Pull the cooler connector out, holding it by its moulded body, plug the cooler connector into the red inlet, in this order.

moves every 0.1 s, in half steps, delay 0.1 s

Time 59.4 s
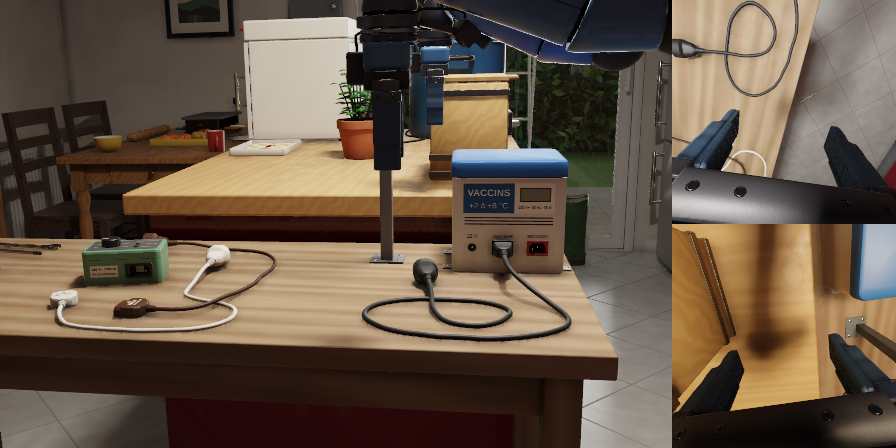C513 R543532588500600500488500401094e613498559 L513532459500600500488500401094e589492445

hold
L504500502502502500500
L509502507502508502500
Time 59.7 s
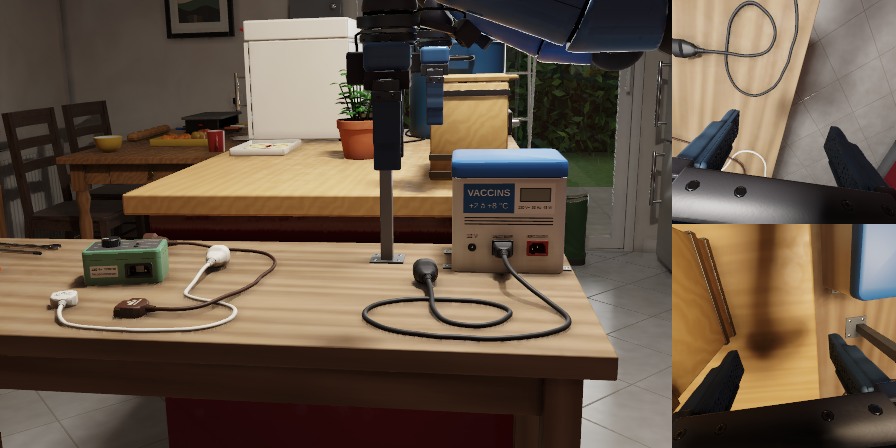C513 R543532588500600500488500401094e613498559 L513532460500600501487501401094e589492444

L515508515506516506500
R502498500 L524512524511524507500
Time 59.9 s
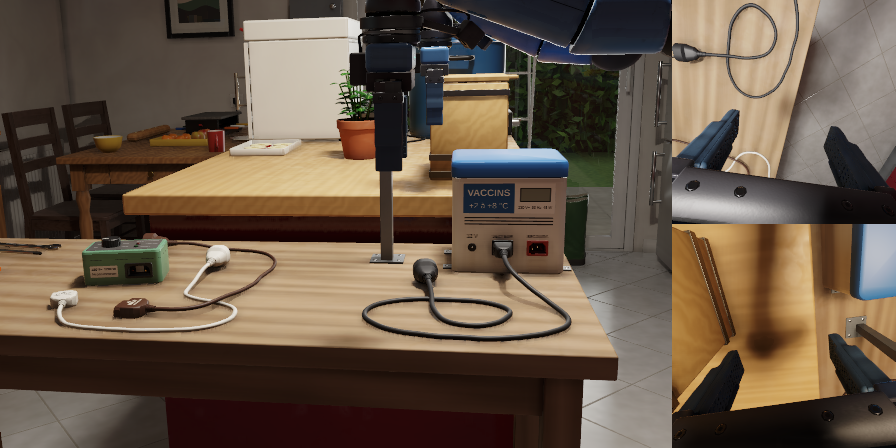C513 R543532588500600500488500401094e613498559 L514532461498600503481502402094e591494444

L530514528511528509500
L532514530513530509500
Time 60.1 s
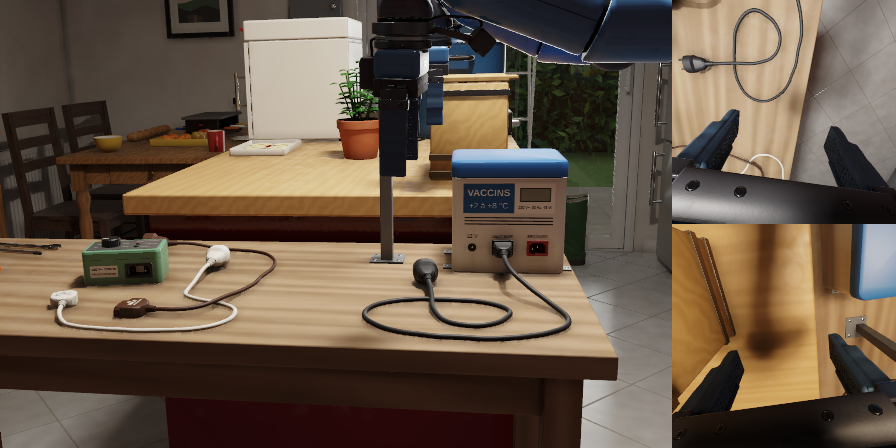C513 R543531588500600500488500401094e613498559 L518534464495600507471505405094e596497444

L533516532513532509500
L531516534513532511500
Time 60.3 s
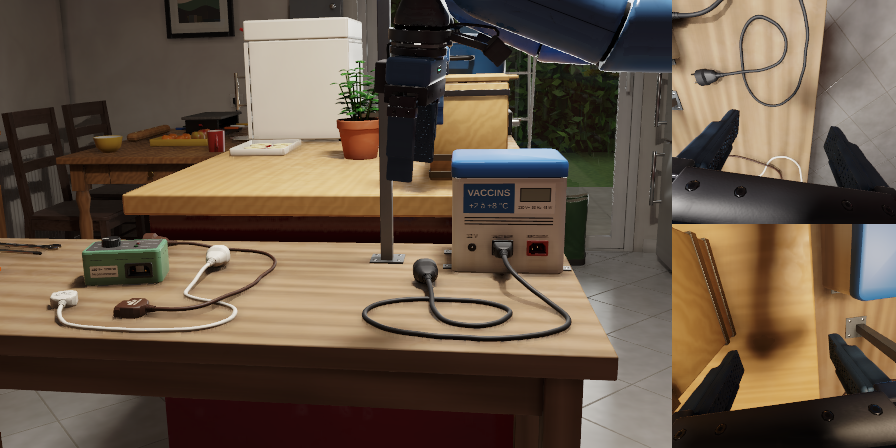C513 R543531588500600500488500401094e613498559 L521536468493599513459509409094e600499444

L533514534513532509500
L533514532513532509500
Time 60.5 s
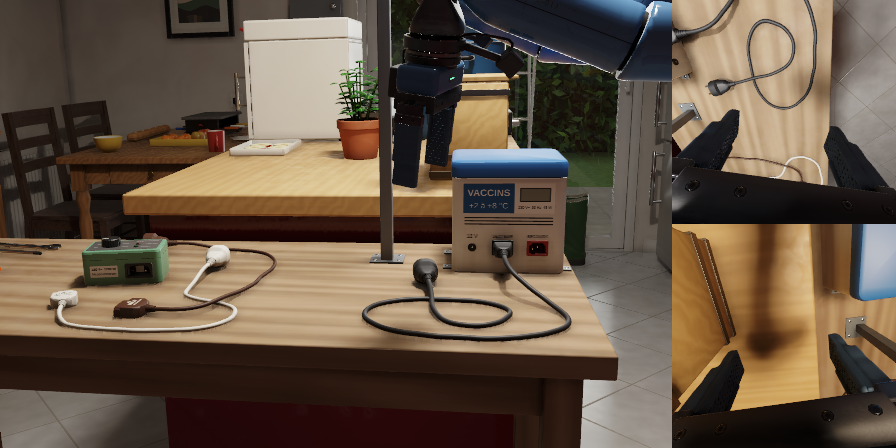C513 R543531588500600500488500401094e613498559 L525537471491598518448511415094e605502443

L533516532515532509500
L535516531515532509500
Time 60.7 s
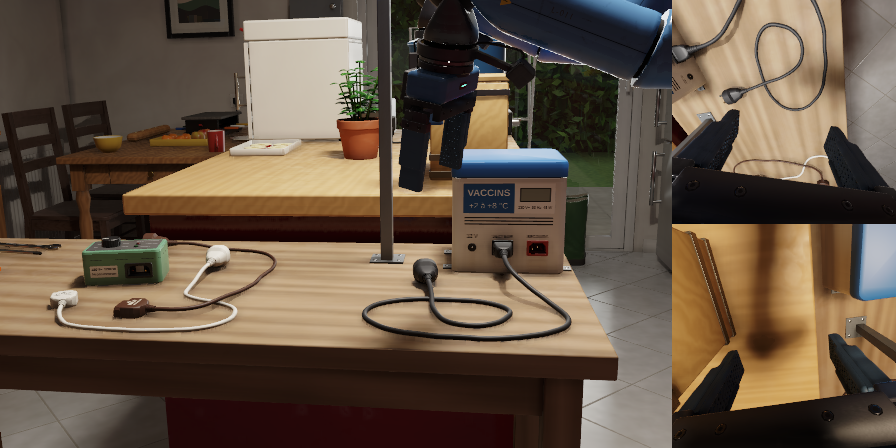C513 R543532588500600500488500401094e613498559 L528539475490596525437513423094e609504442

L535514531513532509500
L535514531513532509500
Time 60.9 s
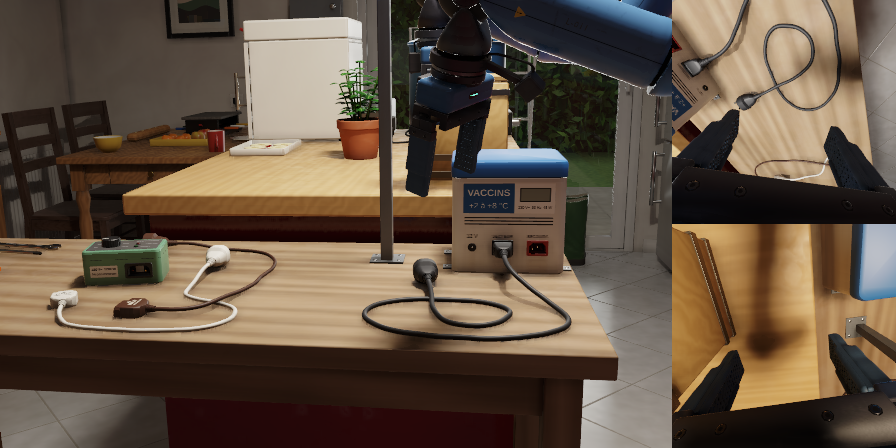C513 R543531588500600500488500401094e613498559 L532541478490595530428514432094e613505442

L535514531515532511500
R500500500 L535514531513532509500
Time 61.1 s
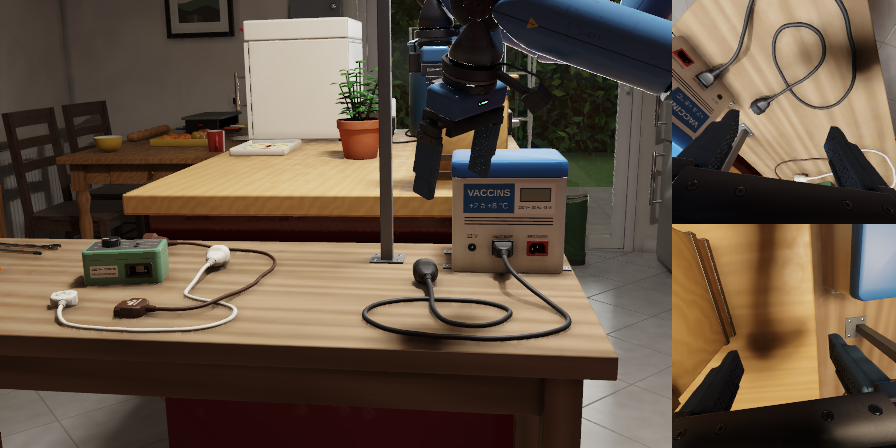C513 R543531588500600500488500401094e613498559 L536542482491593537420515443094e617506441

L535514531513530509500
L535514531513530509500
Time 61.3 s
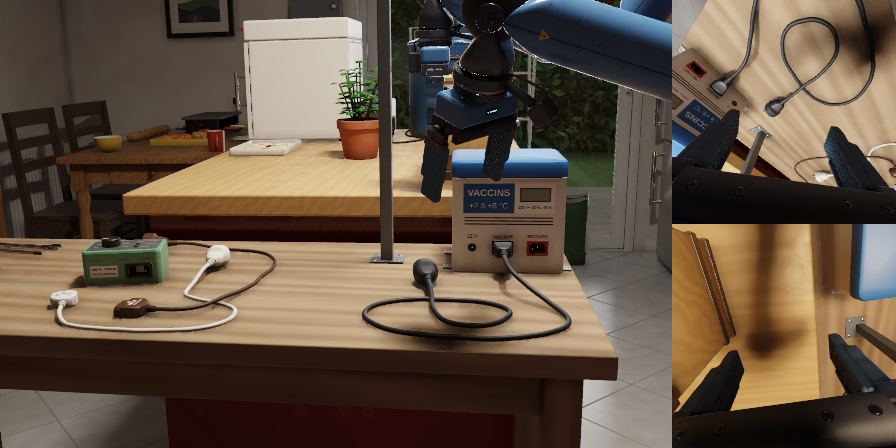C513 R543532588500600500488500401094e613498559 L540544485492590542413514453094e620507441

L537514531513532509500
L537514531515532509500
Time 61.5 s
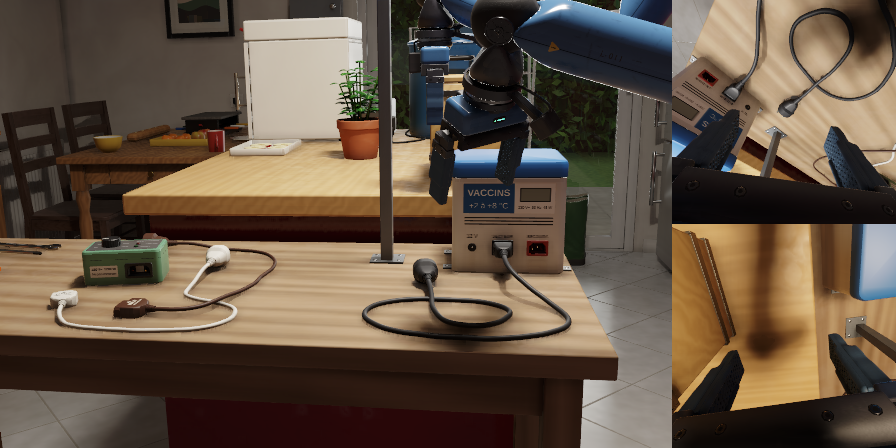C513 R543532588500600500488500401094e613498559 L543546489494588547407513465094e622508440

L535514531515532509500
L537514531513532509500
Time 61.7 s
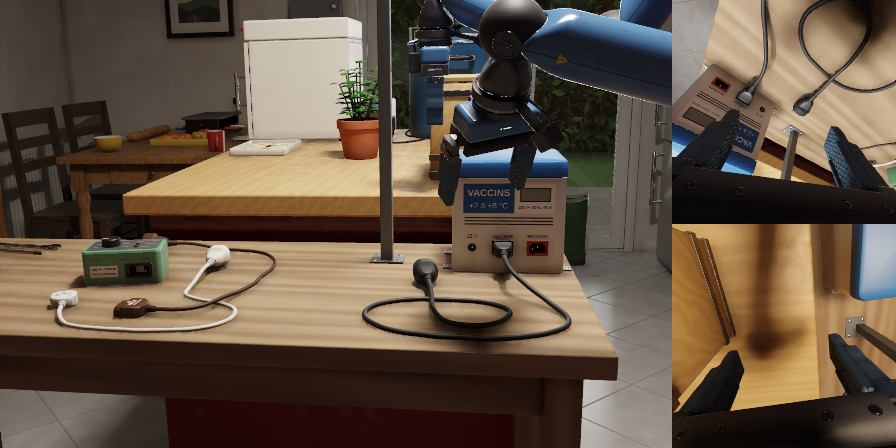C513 R543532588500600500488500401094e613498559 L547547492498585552403511477094e625509440

L537514531513532511500
L536514529515532511500
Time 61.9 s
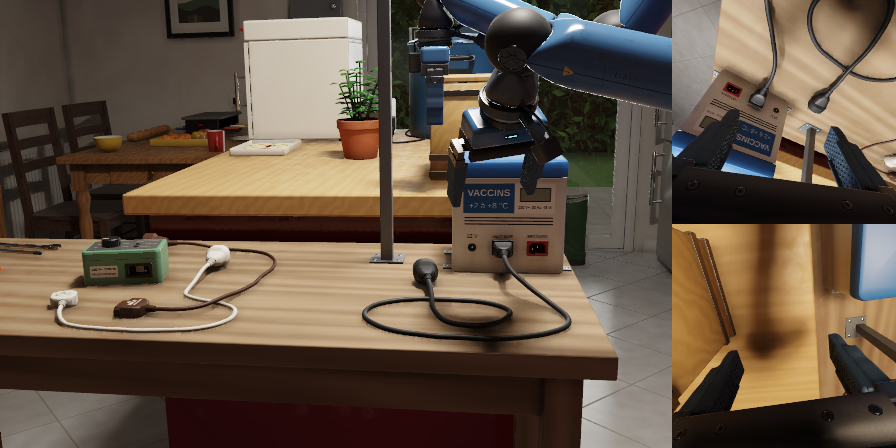C513 R543532588500600500488500401094e613498559 L551549496501583556401508490094e627509439

L536514529513530509500
L534512527513530507500
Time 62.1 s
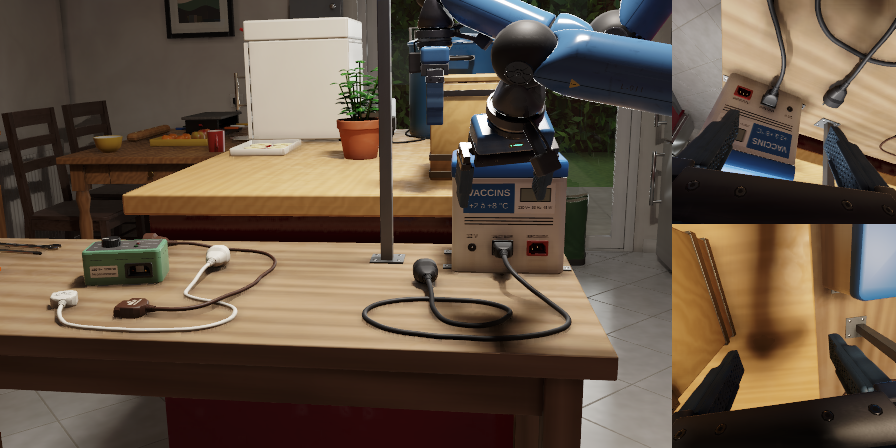C513 R543532588500600500488500401094e613498559 L555550499505580560400504502094e628509439

L528510522511524507500
L519506515506516506500
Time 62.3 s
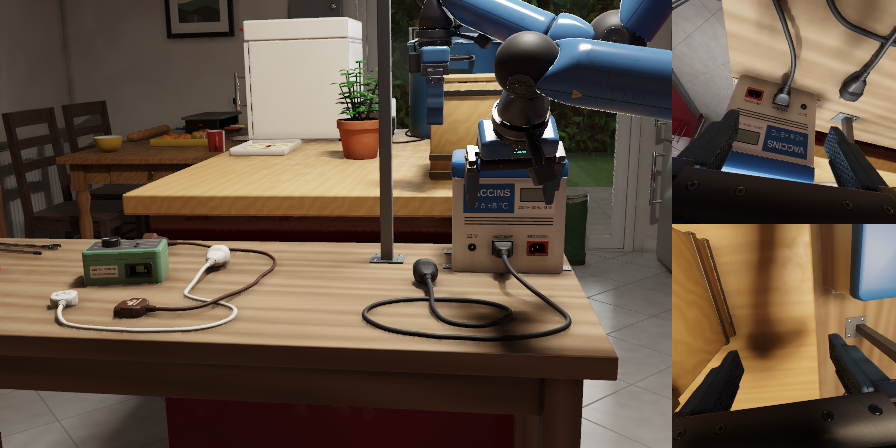C513 R543532588500600500488500401094e613498559 L558552502509578563401501512094e629510439

L511504509504510502500
hold
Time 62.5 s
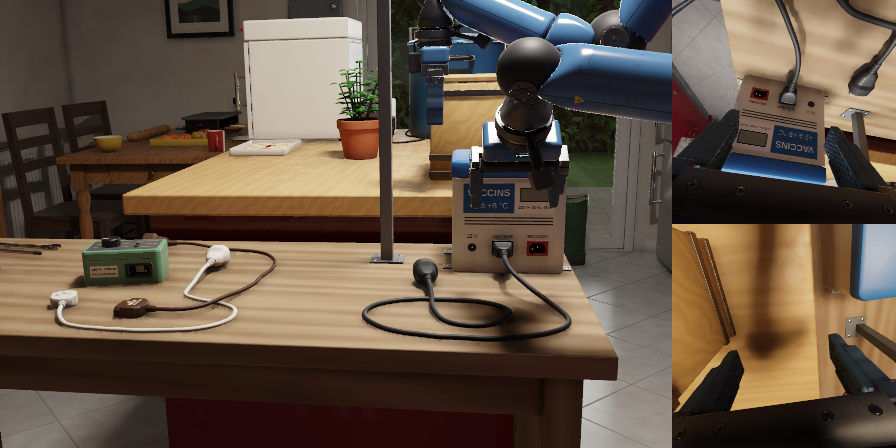C513 R543532588500600500488500401094e613498559 L560552503510577563401500516094e629510439

L500498500500500500500
L500498500
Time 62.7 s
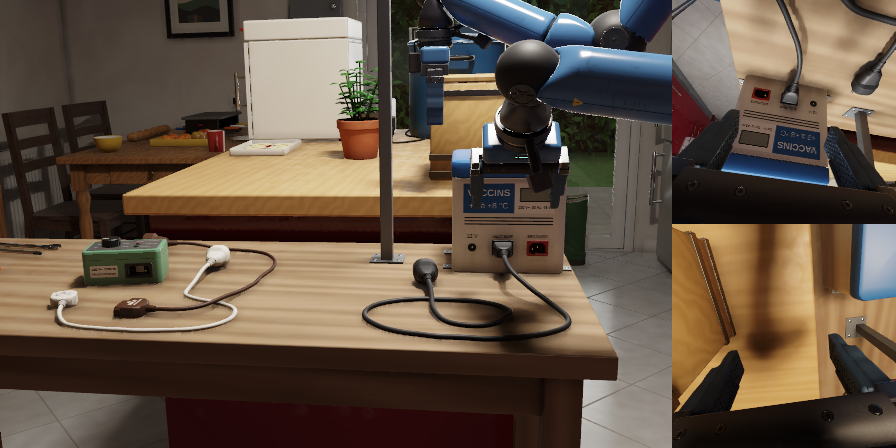C513 R543532588500600500488500401094e613498559 L560552503511577564401500516094e629510439

L502500500500500500492
L500508504
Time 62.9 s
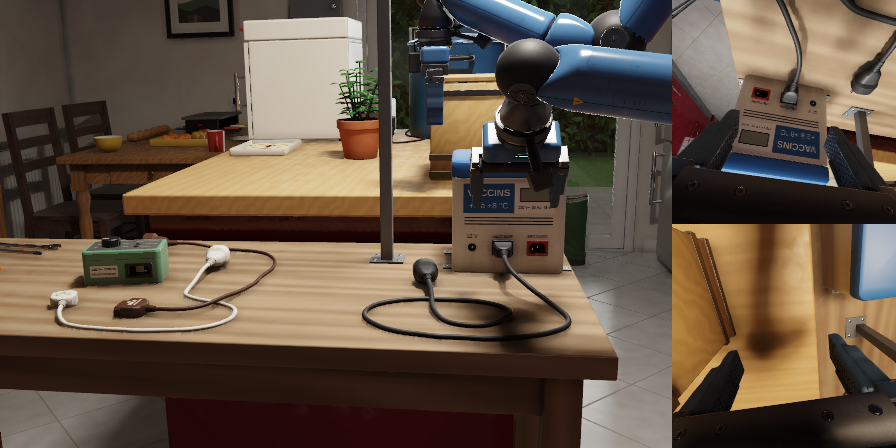C513 R543532588500600500488500401094e613498559 L560552503511577563401500516094e629510439

L499520514500500500472
L500540526
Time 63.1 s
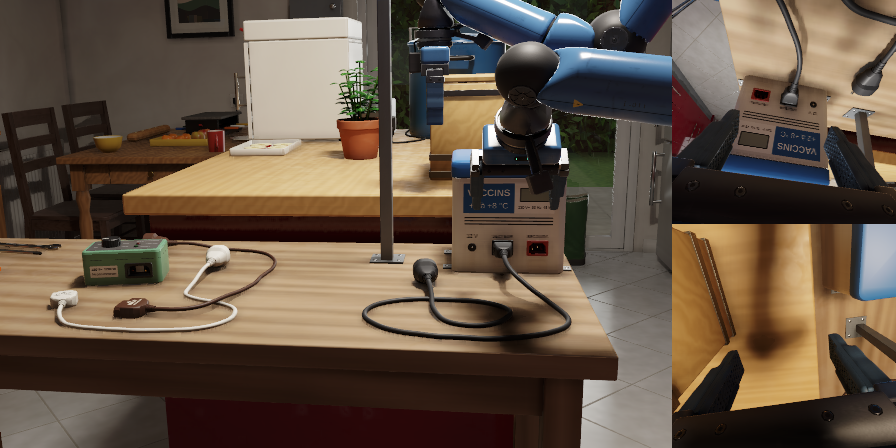C513 R543531588500600500488500401094e613498559 L560554504511576564401500516083e628509440

L499560538500502500464
L498570546
